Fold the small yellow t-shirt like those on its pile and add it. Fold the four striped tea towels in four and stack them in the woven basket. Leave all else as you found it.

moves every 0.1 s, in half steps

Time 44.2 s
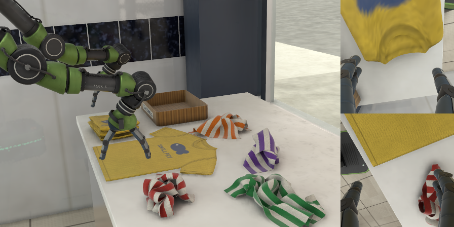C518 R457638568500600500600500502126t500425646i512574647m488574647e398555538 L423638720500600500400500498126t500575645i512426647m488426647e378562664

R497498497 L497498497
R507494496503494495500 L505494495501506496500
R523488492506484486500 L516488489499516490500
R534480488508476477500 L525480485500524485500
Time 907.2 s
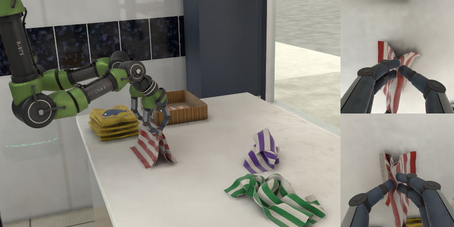C518 R482631605501600506406503467000t500489644i512505644m488505647e396589545 L469631643505600496592497539000t500512645i512496646m488494646e364589643

R500440500501502496500 L499438498
R500438500501502496500 L498438499501498496500
R498438501501502496500 L498440501501498496500
R498440501501502496500 L496442501501498496500
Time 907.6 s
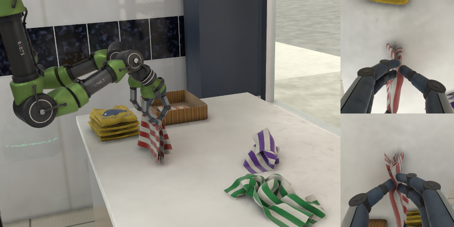C518 R482622605504600506406506468000t500489644i512505644m488505647e397589545 L469622643507600497592495540000t500512645i512496646m488494646e365589643

R498456501501502498500 L498458501
hold
hold
L498496499
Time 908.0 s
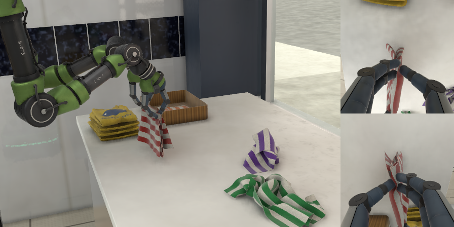C518 R482618606504600507405506468000t500489644i512505644m488505647e398589546 L469618643508600497591494540000t500512645i512496646m488494646e366589643

hold
hold
hold
hold
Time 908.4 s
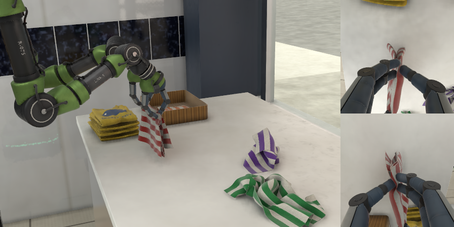C518 R482618606504600507405506469000t500489644i512505644m488505647e398589546 L469618643508600497591494540000t500512645i512496646m488494646e366589643

hold
R496498499
hold
hold
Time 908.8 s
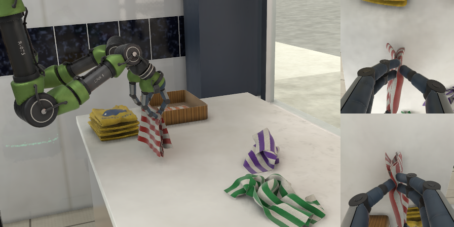C518 R482617606504600507405506469000t500489644i512505644m488505647e398589546 L469618643508600497591494540000t500512645i512496646m488494646e366589643

hold
hold
hold
hold
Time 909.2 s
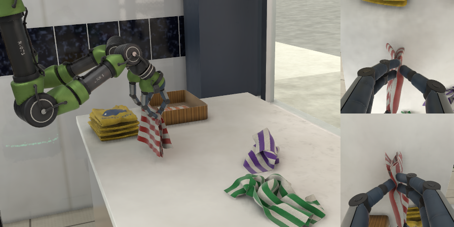C518 R482617606504600507405506468000t500489644i512505644m488505647e397589546 L469618643508600497591494540000t500512645i512496646m488494646e366589643

hold
R517478510502502493500 L515476510502498493500
R535458519505502488500 L535454519505498488500
R550438530508504483500 L552436529506496484500
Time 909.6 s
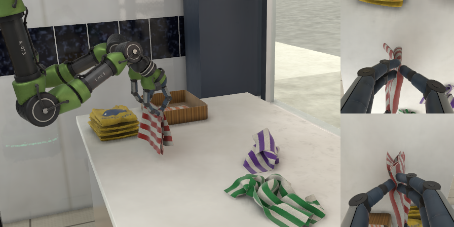C518 R485614607508599508405510469000t500489644i512505644m488504647e399589547 L472614644511599499591490541000t500512645i512496646m488494646e367588643

R557432534508504483500 L559430533507496481500
R560430535507506481500 L560428535507496481500
R560428535507504481500 L560428535507498479500
R560432535507504481500 L562430534507498479500
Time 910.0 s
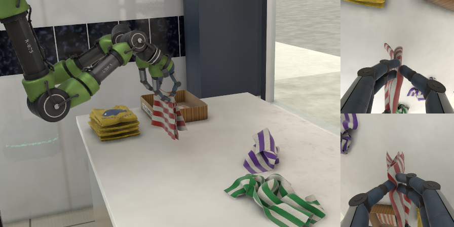C518 R495604613517598512406520472000t500489644i512505644m488504647e405588552 L482603650521598502589480542000t500512645i512496646m488494646e374587643

R564436536507504481500 L566436535507498481500
R571444536507504481500 L571444536508498483500
R577452538508502483500 L577452538506498484500
R579458538506502484500 L580458540506498484500
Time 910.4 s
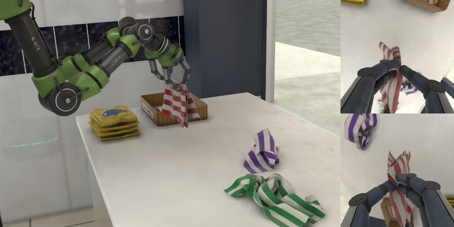C518 R506595619526595515408530475000t500489644i512505644m488504647e412585557 L493595656530595506586471542000t500512645i512496646m488494646e382585644

R582460539506500484500 L582458539506498484500
R582460539506500484500 L582460539506500484500
R582460539506500484500 L580458540506500484500
R582458539506500486500 L580460540506500484500
